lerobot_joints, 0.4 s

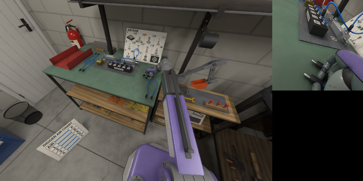R joints -18 98 152 33 -75 -40, 660 318 816, -15 12 -98, 52 86 2, 0, tips 18 36 104, 19 57 103, 6 33 77, -8 29 70, -16 30 60. Torso joints 419. Base. Head 20 50. Camera 28 198 1394, 60 22 -77, 34 -94 0
{"j1.pos": -17.7, "j2.pos": 98.1, "j3.pos": 151.5, "j4.pos": 32.9, "j5.pos": -75.2, "j6.pos": -39.5, "grip.pos": 0, "thumb_x.pos": 18.2, "thumb_y.pos": 35.9, "thumb_z.pos": 104.1, "index_x.pos": 19.2, "index_y.pos": 57.2, "index_z.pos": 103.0, "middle_x.pos": 6.5, "middle_y.pos": 32.6, "middle_z.pos": 77.3, "ring_x.pos": -8.1, "ring_y.pos": 28.8, "ring_z.pos": 70.0, "little_x.pos": -16.1, "little_y.pos": 30.4, "little_z.pos": 60.0, "t1.pos": 418.5, "forward.pos": 0.0, "left.pos": 0.0, "turn_left.pos": 0.0, "pan.pos": 20.1, "tilt.pos": 50.0}

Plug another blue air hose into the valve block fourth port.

{"j1.pos": -17.7, "j2.pos": 99.2, "j3.pos": 151.6, "j4.pos": 32.7, "j5.pos": -75.8, "j6.pos": -39.2, "grip.pos": 0, "thumb_x.pos": 20.2, "thumb_y.pos": 54.0, "thumb_z.pos": 91.3, "index_x.pos": 23.3, "index_y.pos": 39.2, "index_z.pos": 89.9, "middle_x.pos": 6.5, "middle_y.pos": 31.3, "middle_z.pos": 72.1, "ring_x.pos": -8.1, "ring_y.pos": 28.5, "ring_z.pos": 64.8, "little_x.pos": -16.1, "little_y.pos": 30.6, "little_z.pos": 56.9, "t1.pos": 418.5, "forward.pos": 0.2, "left.pos": -0.3, "turn_left.pos": 0.0, "pan.pos": 20.1, "tilt.pos": 50.0}
